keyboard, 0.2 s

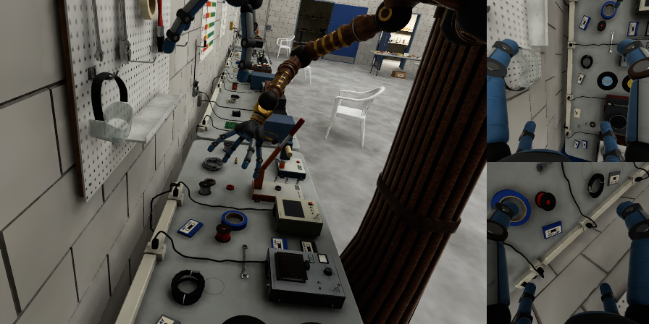R 32 554 1159, -39 79 -47, -86 -50 -14, 195, tips 0 -110 179, 109 0 179, 0 109 179, -109 0 179. L -58 88 754, -25 94 22, 71 3 70, 195, tips 0 110 179, 110 0 179, 0 -110 179, -110 0 179. Camera 1588, 5 43 90, 99 -12 0

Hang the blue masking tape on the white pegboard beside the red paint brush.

R> d2 f56 s12 k2 q4
